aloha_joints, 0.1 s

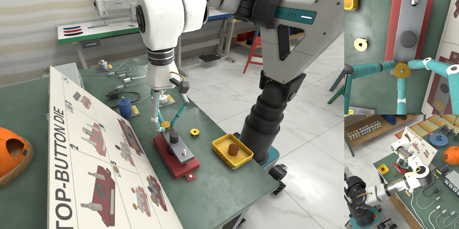R joints 118 29 -106 116 104 -77 107, 539 -28 80, 0 0 -100, 91 -41 0, 23, tips 0 -18 198, 16 9 199, -15 9 198. Torso joints 245. Base. Camera 712 309 444, -38 -65 -65, -85 52 -2
[2.058, 0.500, -1.852, 2.016, 1.806, -1.348, 1.867, 0.13, 0.000, -0.018, 0.198, 0.016, 0.009, 0.199, -0.015, 0.009, 0.198, 0.245, 0.000, 0.000, 0.000]

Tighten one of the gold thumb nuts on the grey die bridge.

[2.092, 0.491, -1.892, 2.016, 1.827, -1.312, 2.486, 0.05, 0.000, -0.005, 0.194, -0.001, -0.001, 0.193, 0.001, -0.002, 0.192, 0.246, 0.000, 0.000, 0.000]
